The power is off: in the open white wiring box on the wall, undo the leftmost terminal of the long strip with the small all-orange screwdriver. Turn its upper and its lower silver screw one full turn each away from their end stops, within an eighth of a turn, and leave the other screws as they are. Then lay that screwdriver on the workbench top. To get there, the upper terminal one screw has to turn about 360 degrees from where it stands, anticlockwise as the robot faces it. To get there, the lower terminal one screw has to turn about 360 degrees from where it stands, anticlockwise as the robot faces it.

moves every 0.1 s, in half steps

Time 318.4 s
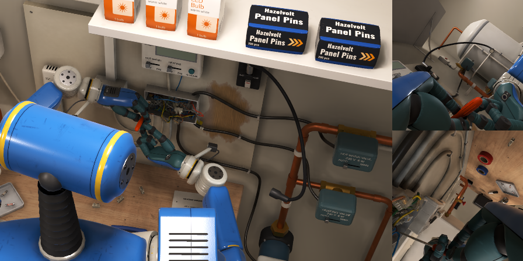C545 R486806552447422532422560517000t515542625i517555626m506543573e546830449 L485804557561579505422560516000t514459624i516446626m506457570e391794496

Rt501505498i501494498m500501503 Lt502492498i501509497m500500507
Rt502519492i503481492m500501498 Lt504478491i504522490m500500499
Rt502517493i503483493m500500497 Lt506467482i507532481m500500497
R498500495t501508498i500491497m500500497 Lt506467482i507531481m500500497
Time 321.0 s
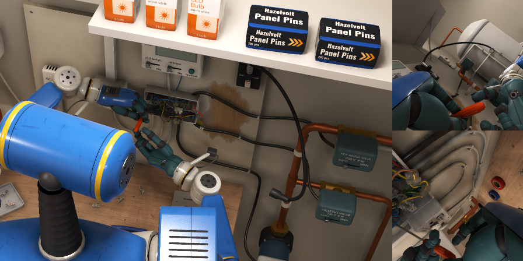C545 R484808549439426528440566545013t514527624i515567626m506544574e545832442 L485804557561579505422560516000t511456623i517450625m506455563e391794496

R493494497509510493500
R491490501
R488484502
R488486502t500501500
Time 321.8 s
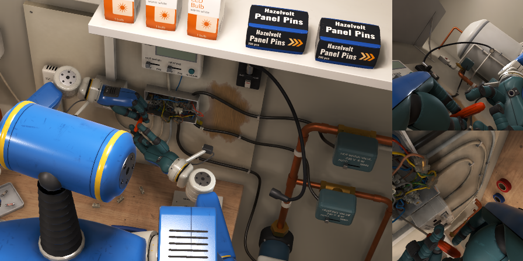C545 R481805550438427527444566550013t515527624i515567626m506544574e544833442 L485804557561579505422560516000t511456623i517450625m506455563e391794496

hold
hold
hold
R500498494t500505500i500494500
R503498493
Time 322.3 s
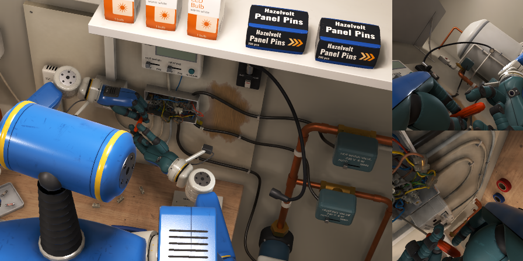C545 R481805549438427527444566550009t515530624i515565626m506544574e544833442 L485804557561579505422560516000t511456623i517450625m506455563e391794496

Rt500505500i501494500
Rt500504500i501494500
Rt500504500i501494500
Rt500504500i501494500
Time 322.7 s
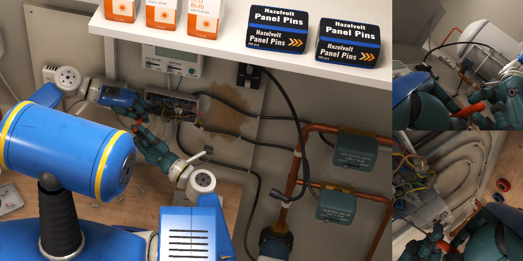C545 R482805549438427528444566550001t515534625i516558626m506544574e544833442 L485804557561579505422560516000t511456623i517450625m506455563e391794496

Rt500505500i501494500
Rt500505498i501493497
Rt501511496i502488495m500500497
Rt501516494i502483493
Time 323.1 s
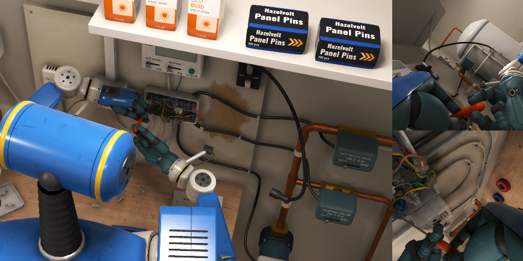C545 R482805549438427527444566550000t516536624i517556626m506544573e544833442 L485804557561579505422560516000t511456623i517450625m506455563e391794496

Rm500500497
Ri502483493m500500497
Rm500500497
Rm500500497
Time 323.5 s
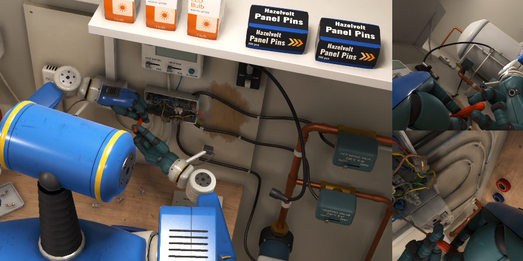C545 R482805549438427527444566550000t515536624i516555626m506544569e544833442 L485804557561579505422560516000t511456623i517450625m506455563e391794496

hold
Rt503525490i505476489m500500497 Lt504483493i503517492
Rt504534483i507467481m500500497 L498498499t500499500i500501500
Ri507466481m500500497 Lt500502500i500498500
R499496497i507465480m500500497 Lt500504500i499497500
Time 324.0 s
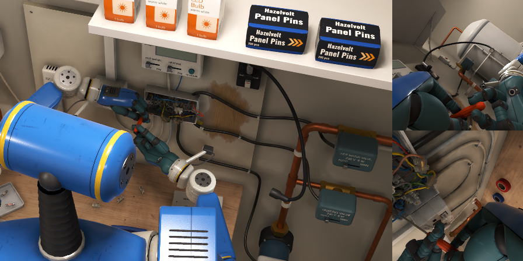C545 R482805549438427528444566550000t515537624i516556626m506544565e544833442 L485804557561579505422560516000t511459624i517447625m506455563e391794496

Rt504533483m500501498 Lt501510500i499490499m500500502
Rm500501498 Lt502512500i498486499m500503504
R498498495501498503500 L499498493501500503500t502510501i498488500m500501507
R496498490499496508500 L498498488501500507500t502506501i499495501m500500504
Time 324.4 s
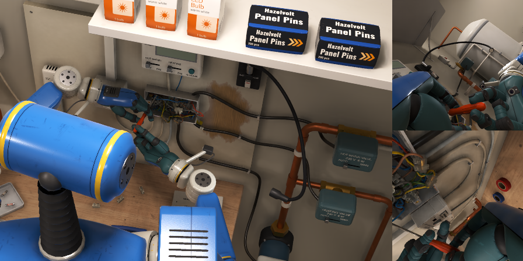C545 R481805549438426527443566550000t513537624i517555626m506545563e544833442 L485804557561579505421559516010t513470624i515434625m506457568e391794496

R494498487498492516500 L494496483503500514500i500500501m500500503
R493498484497488525500 L493494480504500521500t501501500m500500502
R493500484498486532500t509533484 L494494478507500526500t501500500m500500502
R495500485497486533500 L493494480506500528500m500500502
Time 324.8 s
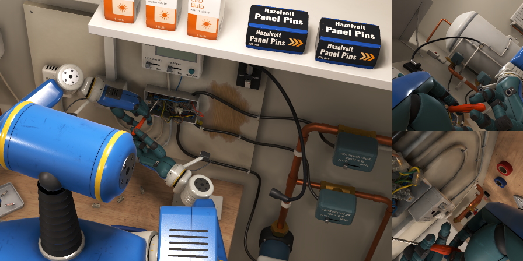C545 R481805546450417524429555543000t511538623i517555626m506545563e538835441 L484804554548587508413547518011t515472625i515434626m506457570e387790497

R496500488495486533500 L497494481504500527500m500500502
R497500490496484531500t511533483 L498494484504500527500m500500502
R499500493496484531500 L502494486506502528500m500500502
R500500496497484533500 L503494488507502526500m500500502
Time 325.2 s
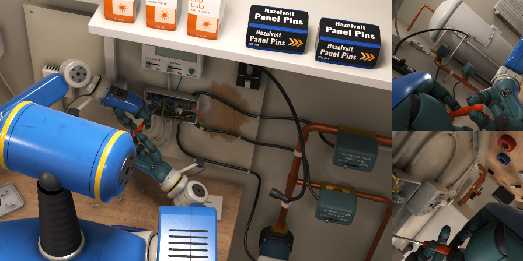C545 R481805545466408522415540534000t512537624i517555626m506545563e530837441 L483804551531594511406529520011t515472625i515434626m506457572e386783500

R501500498497486533500 L506494490507500526500
R502500501495486533500 L507496492506500528500m500499502
R501500503496486531500 L509494495505500526500m500499501
R503500503498486527500 L510494497504500523500
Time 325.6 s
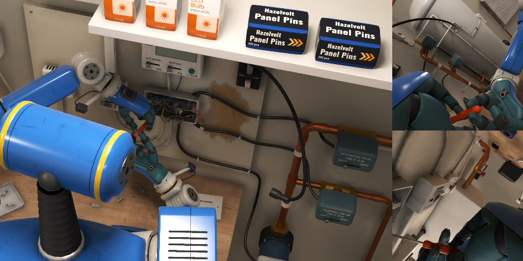C545 R482806545485404522405520524000t512537624i517555626m506545563e523837444 L484804551514598515403511520011t515472625i515434625m507457574e390776503

R504500506498490521500 L509496499503500519500
R504500506498492516500t512533483i507466480 L506498500503500514500
R501498503498496510500 L504498500503500510500
R500496500500498506500
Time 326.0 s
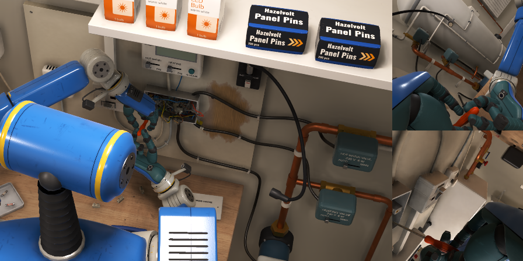C545 R483806547494403523403511520000t516537624i516555626m506545563e520836448 L485804551505599516402502520011t515472625i515434625m507456574e394771504

hold
R499496497500500500500
R499498497t502534483i507467481
hold
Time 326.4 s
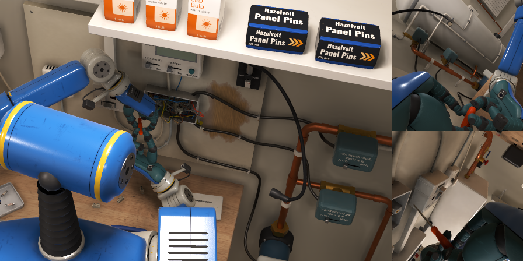C545 R483806547494403523402510520000t521537624i516555626m506545563e519836448 L485804551505598517402502520012t515472625i515434625m507456574e394771504

hold
Rt500531485i507469483
Rt499527488i506472486 Lt500499499
Rt498524490i505475488
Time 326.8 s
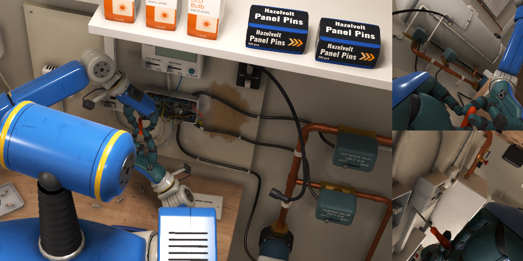C545 R483806547494403523402510520000t520537624i516555626m506545563e519836448 L485804551505598517402502520012t515472624i515434625m507456574e394771504

Rt498522491i504477489
Rt498521492i504478491
Rt499520492i504479491
Rt500519493i503480491
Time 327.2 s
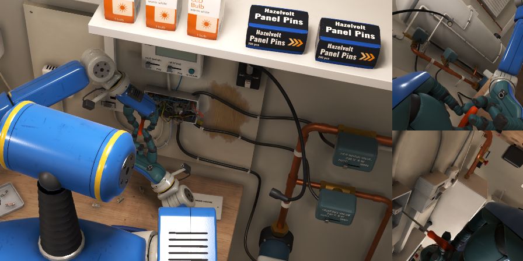C545 R483806547494403523402511519000t517536624i516556626m506545563e519836448 L485804551505598517402502520011t515471624i515434625m507456574e394771504

Rt501518493 Lt500500501
Ri504481492
Rt501518493
hold
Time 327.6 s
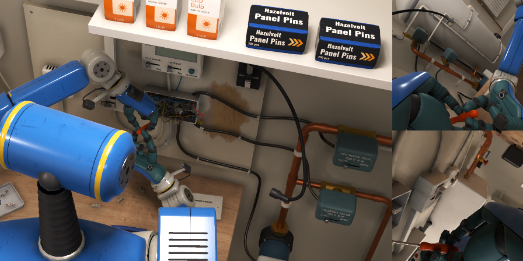C545 R483806547494403522402510519000t515537624i524554626m506545563e519836448 L485804551505598517402502520012t514472625i515434626m507456574e394771504

R501498498500502500500i495482492 L501496498499500502500t502496499i500503499
R503498499497506501500t504517494i494482492 L501496503502500505500t503491498i501509498m500500498
R502496501497508501500 L502498505503500508500t503486496i501513496m500500497
R501496498497508501500t506516494i500481492 L502498505503500510500t502484495i502515495m500500497
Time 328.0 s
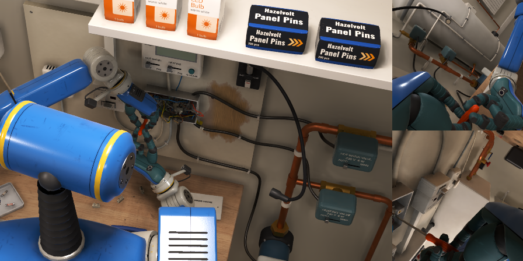C545 R484807547495403524403510522000t515536624i516556626m506545562e519836447 L485804552502598517402499521001t515465623i516441624m507456572e396770505

R501496498498506499500i503482493 Lt500505502i499495502m500500502
Lt500506502i499494502
R499496497500502500500 Lt500501500i500499500m500500501
Lt500503500i500498500m500500501
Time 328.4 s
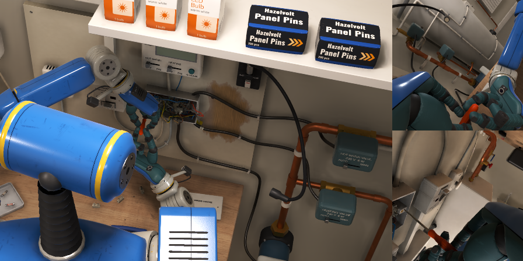C545 R484806547496403525404511525000t518536624i516556626m506545562e518836446 L485804553500598518402496521005t516467624i516439624m507456574e397769505

hold
hold
Rt501517494
hold
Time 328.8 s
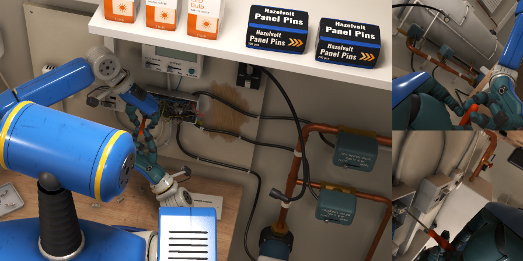C545 R484806547496403525404510525000t518536624i516556626m506545562e518836445 L485804553500598518402496521008t515470624i516437625m507456574e397769505

R498498499500508500500
R498498499500514500500
R497498497500518500500
R497496497500514500500
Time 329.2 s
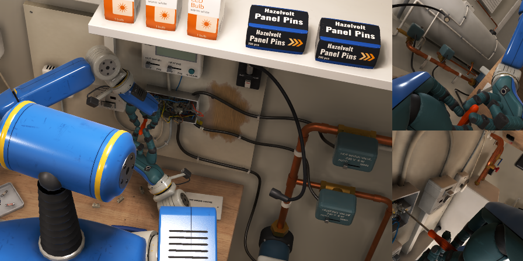C545 R484807547498403525406510534000t518536624i516556626m506545562e516837444 L485804553500598518402496521008t515470624i516437625m507456574e397769505

R497496497500510500500
Rt500517494
R501498498
hold
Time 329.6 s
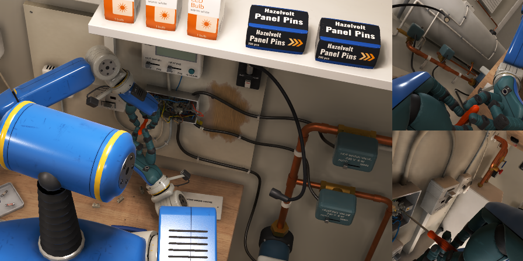C545 R484806547499403525407511536000t517536624i516556626m506545562e514837442 L485804553500598518402496521008t515470624i516437625m507456574e397769505

hold
Lt500495500i500503500
hold
Li500503500
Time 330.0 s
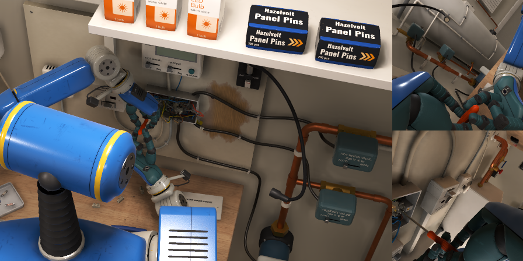C545 R484806547499403525407510536000t517536624i516556626m506545562e514837442 L485804553500598518402496521003t515466624i516439625m507457574e397769505

Lt500496500i500503500
Li500503500
Lt499496500i500504500
Lt500495498i501505498m500500499
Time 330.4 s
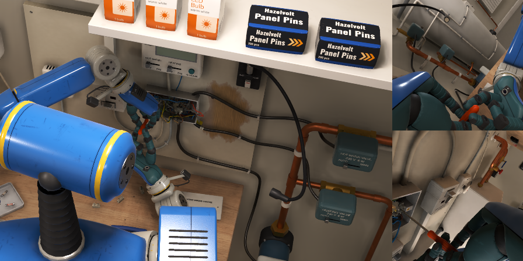C545 R484806548499403526407511536000t517536624i516556626m506545562e514837442 L485804553500598518402496521000t515464625i516441626m507457574e397769505

Lt502482493i503518493m500500497
Lt504470485i506529485
Lt504468483i506531483m500500497
Rt500517494i504481492 Lt504468483m500500497
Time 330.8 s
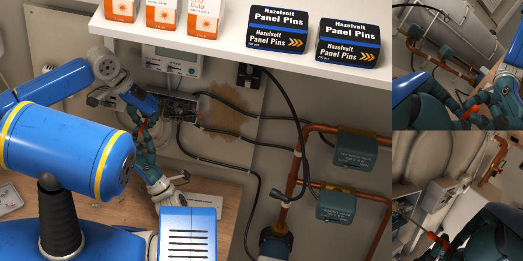C545 R484806547499403525407510536000t516536624i516556626m506545562e514837442 L485804553500598518402496521000t515461623i516443625m507456572e397769505

Li506531483m500500497
Lt505469484m500500497
Lt509471485m500500497
Rt502513495i492482491
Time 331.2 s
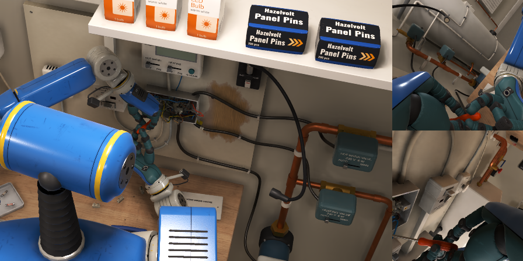C545 R483806547499403525407510536000t515539623i528553626m506545562e514837443 L486804552500598518402496521000t510458622i517441625m507456567e397769505

Lt512473486i506533482m500500497
Rt505513495
R501500496500500500500t508514495i501483493 Lm500500497
Rt508511497i502489496
